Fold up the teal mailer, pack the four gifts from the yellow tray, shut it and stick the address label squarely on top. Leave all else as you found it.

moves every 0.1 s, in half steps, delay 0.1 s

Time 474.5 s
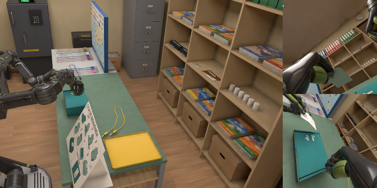C531 R404718594500600500542500591000t515541624i521551626m504549625r488551621l472553609e394659495 L372714644590534528468594489000t515457624i520447625m504446625r488450621l472449609e265695672

R498496496500498500500 L556500407501496497500
L556500410501496497500t501489496i500509497r500501500
L553498413501496497500
L533498445
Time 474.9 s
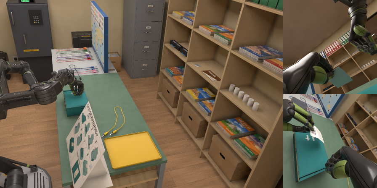C531 R404718594500600500541500591000t515541624i521551626m504549625r488551621l472553609e394659495 L383715627589532532470595488000t515457624i520447626m504446625r488450621l472449609e287713666

L510498479
hold
R497498499
hold
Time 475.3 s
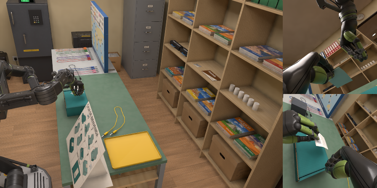C531 R404718594500600500541500591000t515541624i521551626m504549625r488551621l472553609e394658495 L389715617589531533471595488000t515457624i521447626m504446625r488451621l472449609e294719662

hold
hold
R501500497 L499500498
hold
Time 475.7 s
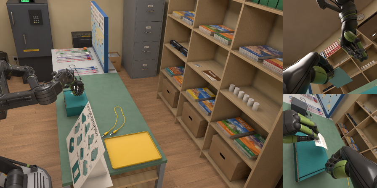C531 R404718594500600500541500591000t515541624i521551626m504549625r488551621l472553609e394659495 L389715618589531533471595488000t515457624i521447626m504446625r488451621l472449609e294719662

R498498496
hold
hold
R501500511 L500530496503502496500
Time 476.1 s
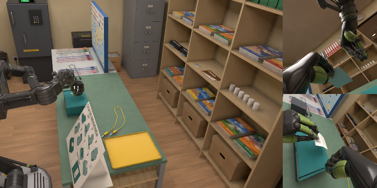C531 R404718594500600500541500591000t515541624i521551626m504549625r488551621l472553609e394659495 L389715618589531533471595488000t515457624i521447626m504446625r488451621l472449609e294719662

R505504524 L500558496504504494500
R504510536 L498552496502504495500e498514492
R507512541 L496530496500502496500
R507514546 L494518496501500497500
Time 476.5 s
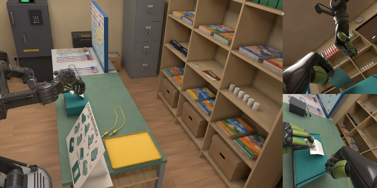C531 R405719599500600500541500591000t515541624i521551626m504549625r488551621l472553609e394660500 L389724617591528531474596490000t515458624i521447626m504446625r488451621l472449609e293721660

R506514548 L491516496502500499500
R501516547 L491514496501500497500
R498518541502502499500 L493514495501500497500
R496518533 L493512495501500497500
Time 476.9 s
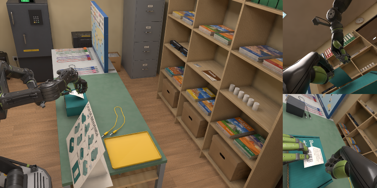C531 R407723609499600499541501591000t515541624i521551626m504549625r488551621l472553609e393664511 L388728617591526531476597491000t515457624i521447626m504446625r488451621l472449609e292723660

R494520528 L496510496501500497500
R491520527 L496510496503500496500
R491522527e490510534 L496510496503500496500
R490522525 L494512496501500497500
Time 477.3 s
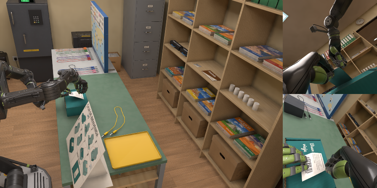C531 R405728617500600500542500591000t515541624i521551626m504549625r488551621l472553609e392667518 L387731616592523532478597492000t515457624i521447626m504446625r488451621l472449609e292725659

R490522525 L494510496501500497500
R493534517 L496506496501500497500t501490497i499510496m501505498r500501500
R495544507 L498502496
R497540499
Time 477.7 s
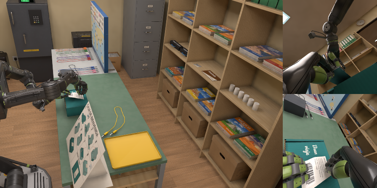C531 R404735622500600500542500591000t515541624i521551626m504549625r488551621l472553609e390671524 L386733616592521532480598493000t515458624i521448626m504446625r488451621l472449609e292726658

R499528498
R499520498
R496518497t502514495i499491497m500497498
R496520497t503526488i498486494m500494497
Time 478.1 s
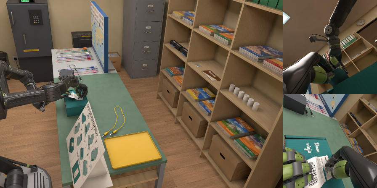C531 R404740623500600501542499591000t515541624i521550625m504549625r488551621l472553609e390675525 L386733616592521532480598493000t515458625i521448626m504447625r488452621l472449609e292726657

Rt505531484i498483492m501493496 Lt501488496i499509496r500501500
hold
R504518494t507529485
R497518495 Lt501491497i500507497m500503498
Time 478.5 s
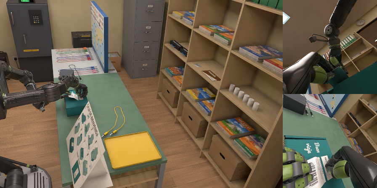C531 R404741623500600501542499591000t513543623i520549625m505548624r488551621l472553609e390675526 L386733616592521532480598493000t515458625i521448626m504447625r488452621l472449609e292726657

R496520496 Lt500497499i500503499m500501499
R496522496 Lt500501500i500499500m500499500r500498500l500499500
Lt500504500i500497500m500497500r500496500l500496500
R496524496 L499498498t500505500i500495500m500495500r500494500l500495500
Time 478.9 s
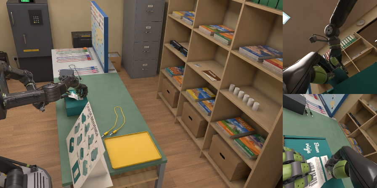C531 R404741623500600502542498591000t514544623i521548625m505548624r488551621l472553609e390675525 L386733616592521532480598493000t514459625i521446626m504446625r488452621l472449609e292726657

L500496500t501512500i500490500m500491501r500485501l500489500
L500496500t501512499i500492500m500494500r500488500
Lt501510499i500495500m500496500
L500498500t501506499i500499500l500495500
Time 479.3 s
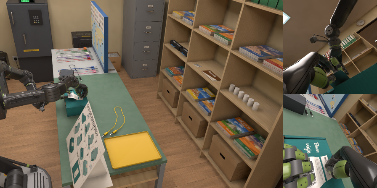C531 R404741623501600502542498591000t514544623i521548625m505548624r488551621l472553609e390676525 L386733616592521532480598493018t515470624i521437625m504438625r488438622l473438609e292726658

L496498497l500497500
L491498496t501500500
L488498495
L483496493t501495500
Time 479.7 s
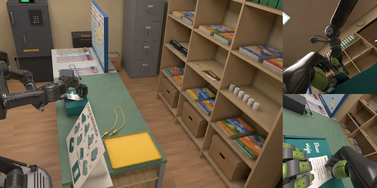C531 R404741623500600502542498591000t514544623i521548625m505548624r488551621l472553609e390675525 L385733616592521532480598493024t515477624i521437625m504437625r488437621l473435609e291726658

L479496490t501493500
L477496489t500490499
L474496488t500489498
L473496487t500489498
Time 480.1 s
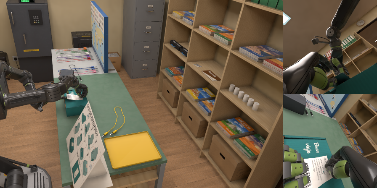C531 R404741623500600501542499591000t514544623i522548625m505548624r488551621l472553609e390675525 L382733615592521532480598493024t515476626i521437625m504437625r488437621l473435609e290726658

L470494486t500488497
L471494487t500488497
L471494487t500488497
L473496487t501488497e494498501
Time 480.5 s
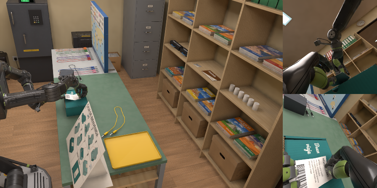C531 R403741623500600501542499591000t514544623i522548625m505549625r488551621l472553609e390675526 L378733614592521532481598493020t515472625i521437625m504437625r488437621l473435609e288727658

R503524492497500499500 L468496485e492498502
L465496484t500499500
L470498486t499506501
L474500488t499507502
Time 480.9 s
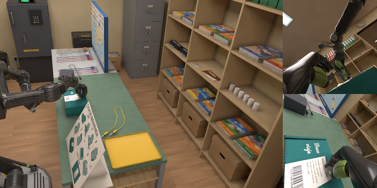C531 R403741623500600502542498591000t513545623i522548625m505549624r488551621l472553609e390676526 L371732611592521532481598493011t516463623i521437625m504437625r488437621l473435609e285726658

L485500492
hold
hold
L502500499
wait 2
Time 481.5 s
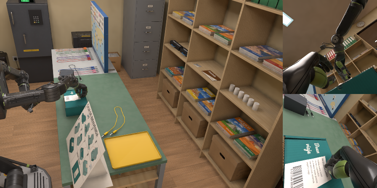C531 R403741623500600502542498591000t513545623i522548625m505549624r488551621l472553609e390676526 L368732610592521532480598493017t515469625i521437625m504437625r488437621l473435609e284727658

L504500498
L504500500
L504500500
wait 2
R505524493
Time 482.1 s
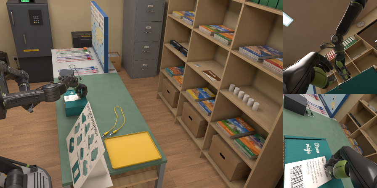C531 R403741623500600502542498591000t513545623i522548625m505549624r488551621l472553609e390676526 L368732610592521532480598493017t515469625i521437625m504437625r488437621l473435609e284727658

R508524494
R511522495
R513522496
hold
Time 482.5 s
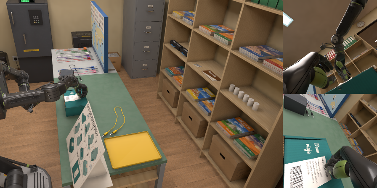C531 R403741624500600502541499591000t513544623i522547624m505549624r488551621l472553609e390676526 L368732610592521532481598493017t515469625i521437625m504437625r488437621l473435609e284727658

hold
hold
R515522495
R518522496
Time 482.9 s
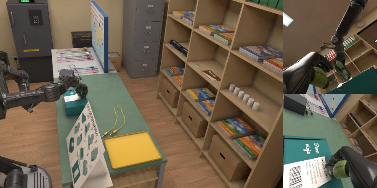C531 R404741624500600501541499591000t513544623i522547624m505549624r488551621l472553609e389676526 L368732610592521532481598493017t515469625i521437625m504437625r488437621l473435609e284727658

R518522496
R518522496
hold
hold
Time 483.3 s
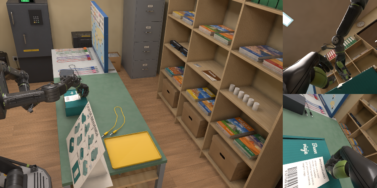C531 R406741624500600501541499591000t513544623i522547624m505548624r488551621l472553609e389677527 L368732610592521532481598493017t515469625i521437625m504437625r488437621l473435609e284727658

hold
R508508489
R506494486e504486494
R506478477e507472479
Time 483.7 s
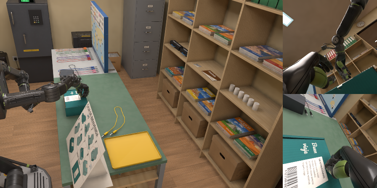C531 R406740624500600501541499591000t514546622i522549625m505549625r488551621l472553609e389677527 L369732610592521532480598493017t515469625i521437625m504437625r488437621l473435609e284727658

R503462465e513472467
R501454457e513470460
R501456457
R500472473
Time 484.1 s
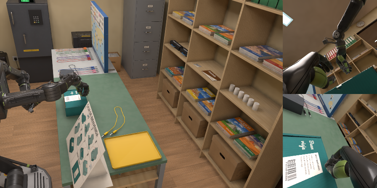C531 R408733617500600500542499591000t514546622i522549625m505550625r488551621l472553609e392671520 L369732610592521532480598493017t515469625i521437625m504437625r488437621l473435609e284727658

R499490489
R499498498t504519491i498488494m500494497
Rt502510495i499493497m499497498
Rt501501499i499498499m499500500
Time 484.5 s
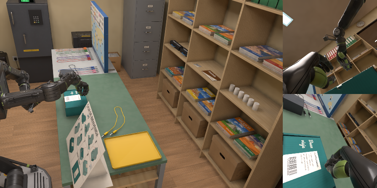C531 R408731615500600500542500591000t514546622i523549625m505550625r488551621l472553609e393669517 L369733610592521532480598493017t515469625i521437625m504437625r488437621l473435609e284727658

Rt500497500i498501500m499501500
R498496496i499500500
R498496496
hold
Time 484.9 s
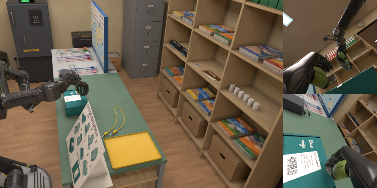C531 R408731615500600500542500591000t513543622i522551625m504551625r488551621l472553609e392668517 L369732610592521532480598493017t515469625i521437625m504437625r488437621l473435609e284727658

hold
Rt501498501i500502501m500502501r500502501l500503501 L492494511t500512500i500488500m500489500r500490500l500490500
Rt500487502i501512502m500508501r499513502l498510502 L484492526499500503500
Rt500475502i502523502m499527503r499524501l499520501 L481490534498498505500r500490500l500490500
Rt500474500i500525499m500526500r500526500l501524499 L483490533i500497500
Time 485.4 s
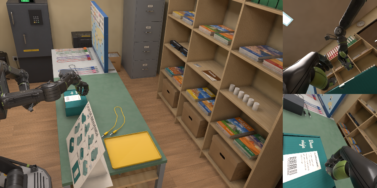C531 R408731615500600500542500591000t514539623i522555627m504553626r487555622l472556610e392668517 L367732613592522532479598492033t515477625i521429626m504429625r488430621l473427610e281725660

Ri499519498r501517499 L486492534499500503500
R496498497500502500500l501510499 L486492534499500503500
R488494499503514496500t501497500i499504499 L487492536499498503500
R476490501505526493500t501500501i499500499l500502500 L488492535500498504500
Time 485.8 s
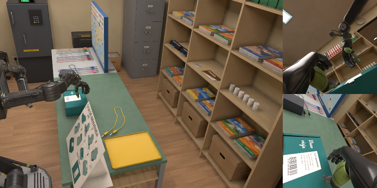C531 R408731615500600500542500591048t514515624i522578626m503578626r488579622l472579610e392668517 L364731620592525532477597491040t515481625i521426626m504426625r488425621l473423610e275718664

R470488502507532492500i499500499 L490492534500500504500
R468488503509534491500 L490492534499500503500
R469488504510536493500 L492494533
R470490504508536494500 L495496531499500503500
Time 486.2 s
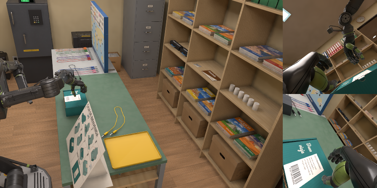C531 R403729615505600504558494581050t515514624i521579625m504579626r488580622l472582610e391663519 L362730628591527532474596491040t515481625i521426626m504426625r488425621l473423610e270710668

R470490504507534492500 L495496531
R470490502507534492500 L495494531499500503500
R470492502507532492500 L496494533
R471494501505528493500e487516533 L497494535499498503500
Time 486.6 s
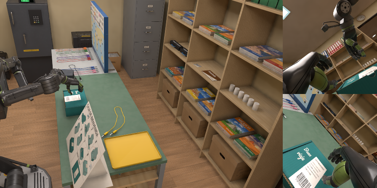C531 R397728617513599508576485563050t515514624i521579625m504579626r488580622l472582610e388662525 L361729635590529532473596490040t515481625i521426626m504426625r488425621l473423610e266704669

R470496499504524496500e492532529 L498496537
R467500496504524496500e490536530 L500496536499500503500
R451510491504524496500e489552532 L500496536
R437520485504522496500e487566533 L497496535
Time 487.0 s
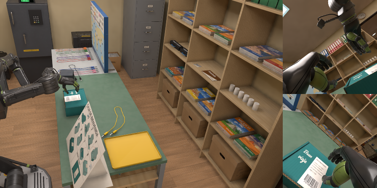C531 R390727617519598509588479543050t515514624i521579625m504579626r488580622l472582610e386667532 L361729645589532532471595489040t515481625i521426626m504426625r488425621l473423610e263698671

R444534486503512496500e490566525 L498496537501500502500
R462542487501504497500e490562516 L498496537499500503500
R485544492e496558502 L498494537499500503500
R496542496e496554500 L500496531
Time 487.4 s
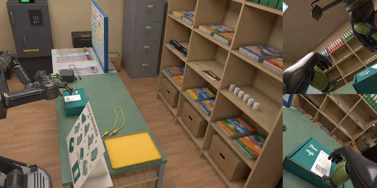C531 R379733615523597509591475533050t515514624i521579625m504579626r488580622l472582610e384680536 L361728653589533532469594488040t515481625i521426626m504426625r488425621l473423610e260692671

R501526497e497532499 L499496521
Re498510501
hold
hold
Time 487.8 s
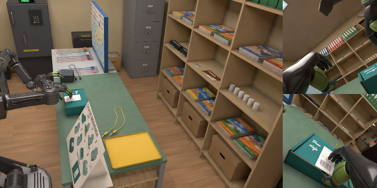C531 R379739615523597509591476533050t515514624i521579625m504579626r488580622l472582610e384688536 L361728658589534531468594488040t515481625i521426626m504426625r488425621l473423610e258690671

hold
hold
R501498497 L497496495
hold
R499498498
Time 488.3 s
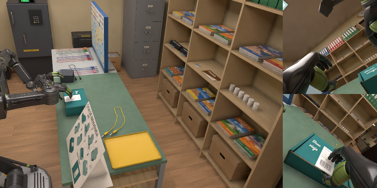C531 R379739615523597508591476533050t515514624i521579625m504579626r488580622l472582610e384688536 L360728658589534532468594488040t515481625i521426626m504426625r488425621l473423610e258690671

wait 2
R503498501e498508501
R506498504e496516502
R509500504e497518499
R509500504e495520503
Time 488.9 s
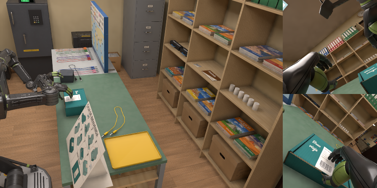C531 R380739616523597508591476533050t515514624i521579625m504579626r488580622l472582610e383689536 L360728658589534532468594488040t515481625i521426626m504426625r488425621l473423610e258690671

R509498504e497516499
R507498501e497516499
R509498500e497514499
R509498500e497514499
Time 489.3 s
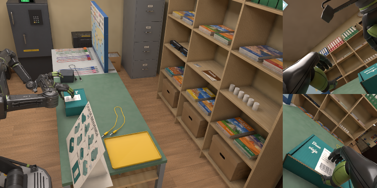C531 R382740617523597508591476533050t515514624i521579625m504579626r488580622l472582610e383693535 L360728658589534532468594488040t515481625i521426626m504426625r488425621l473423610e258690671

R509498500
R509498500
hold
hold
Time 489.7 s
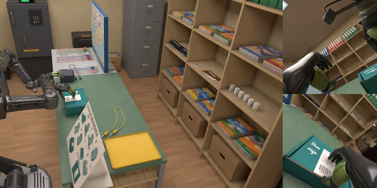C531 R384740618523597508591476533052t514512625i521579625m504579626r488580622l472582610e383695535 L360728658589534532468594488040t515481625i521426626m504426625r488425621l473423610e258690671

Rt501503499
hold
R502498499t501504500
R504498500
R504500500
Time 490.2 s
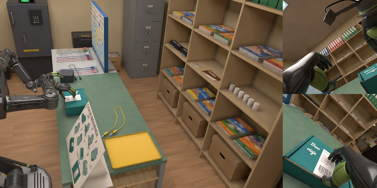C531 R384739618523597508591476533051t515514624i521579625m504579626r488580622l472582610e383695535 L360728658589534532468594488040t515481625i521426626m504426625r488425621l473423610e258690671

R507500501t501504500
R509500500
Rt501504500
hold
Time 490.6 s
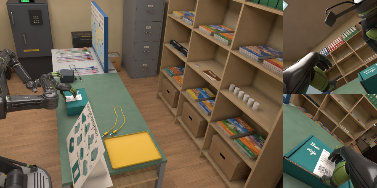C531 R386739618523597508591476533050t515515624i521579625m504579626r488580622l472582610e383694535 L360728658589534532468594488040t515481625i521426626m504426625r488425621l473423610e258690671

hold
R492486497498500505500 L519498475498500505500
R483476497495498512500 L539498454496500511500
R476476496492498520500t500499500 L547498447496500511500
R475484495489500523500 L542500450496500511500e538530501
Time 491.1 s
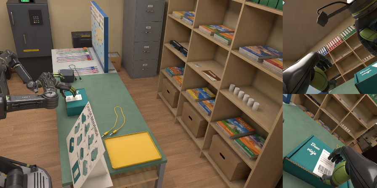C531 R385738618520598507592479533048t515517624i521579625m504579626r488580622l472582610e383693535 L363728655588536531466593487040t515481625i521426626m504426625r488425621l473423610e261693671

R475490495487500529500t500498500e496482513 L537500453496500511500e540526500
R473492496487500531500e497470513 L534502456498500510500
R474492497487500529500t500499500e497466513 L525512470499500507500
R476496496488500526500e496472511 L513518482499500503500
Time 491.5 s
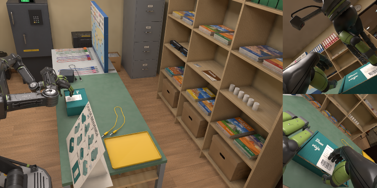C531 R378735617498600497594503534049t515515624i521579625m504579626r488580622l472582610e383690537 L373729644584545530458589484040t515481625i521426626m504426625r488425621l473423610e269699671

R481506494490500521500e497478508 L506520490
R484516495494500514500e496488506 L503518492
R489524496e497498504 L501516493499500503500
R494522496 L500512496
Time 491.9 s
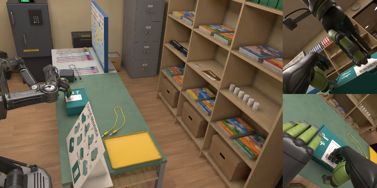C531 R374737616483598490592520534050t515515624i521579625m504579626r488580622l472582610e382685538 L376734641583546530457589484040t515481625i521426626m504426625r488425621l473423610e273704670

R497514495 L499506498500500500500
Lt501503500
Lt501504500
Lt501505500
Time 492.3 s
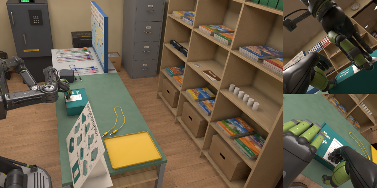C531 R373739616482598490592520534049t515515624i521579625m504579626r488580622l472582610e382685538 L376735641583547530456588484037t514478624i521426626m504426625r488425621l473423610e273704670

Ri500500501 L499502498t501506501
R501508488499500503500 Lt501507501
R505510484501500502500 Lt501508501
R516510487 L501502497
R527510496 Lt500509501
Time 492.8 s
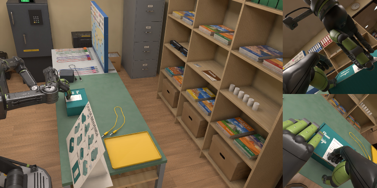C531 R374739615483598492592519534048t515515624i522577625m504579626r488580622l472582610e383686537 L376735641583547530456588483036t516477624i521426626m504426625r488425621l473423610e273704670

R535510503i499505501 Lt500510501
R537510506i499508501m500503500
R538512508i500511501m500505501 Lt500510500
R538514508i500514501 Lt500510500
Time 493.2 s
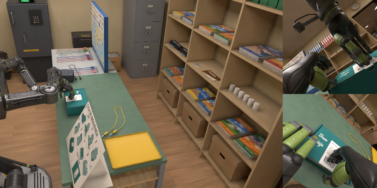C531 R380740617482598491592520534043t515515624i521570625m504576624r488580622l472582610e383686536 L376735641583547530456589484038t515479625i521426626m504426625r488425621l473423610e273704670

R538514508i500516501m500506501
R540514509i500518501m500508502 Lt500511500
R540516509i500520501
R540516509i501522501m500509502
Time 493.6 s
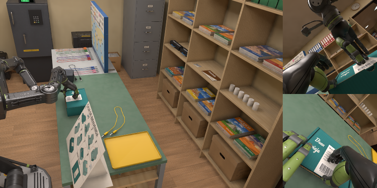C531 R387740620482598492592520534043t515515624i520571624m504576624r488580622l472582610e382686538 L376735641583546530457589484038t515479624i521426626m504426625r488425621l473423610e273704670

R541516506i501523501m500510502
R540518509i501524500 Lt499511501
R533518513i501524500m500509502
R523518515i501524500m500509502
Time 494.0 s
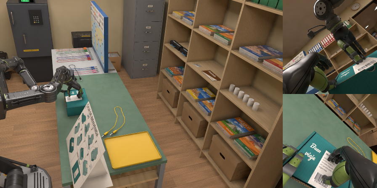C531 R394739623483598492592519534047t515515624i521575624m504578624r488580622l472582610e381686540 L375734641583546530457589484039t515480624i521426626m504426625r488425621l473423610e273704670

R509518522i501523500
R497518526i502523500m500508502
R481518516m500506502
R470516502i503518499 Lt501510500
